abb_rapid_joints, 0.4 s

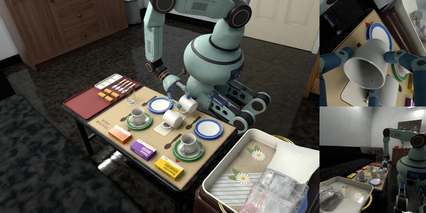R joints 123 73 112 61 71 -119, -62 -324 520, 86 -4 -50, 16 -92 36, 61, tips 0 -42 146, 24 14 144, -38 24 146. Torso joints 23. Base. Camera 533 -1086 1240, -57 55 -62, 74 67 -8
MoveAbsJ [123.0,73.1,112.5,61.2,71.1,-118.7], vmax, fine, tool0;
g_MoveTo 60.5;
Set_thumb [0.0,-42.2,146.2];
Set_index [23.7,14.2,144.5];
Set_middle [-38.0,24.0,146.4];
Set_torso [23.3];
Set_base [0.0,0.0,0.0];

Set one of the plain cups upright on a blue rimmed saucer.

MoveAbsJ [115.1,63.2,119.4,65.3,63.0,-83.5], vmax, fine, tool0;
g_MoveTo 46.0;
Set_thumb [0.0,-24.8,141.6];
Set_index [15.1,8.2,140.4];
Set_middle [-20.1,4.4,139.9];
Set_base [-0.1,0.0,0.0];
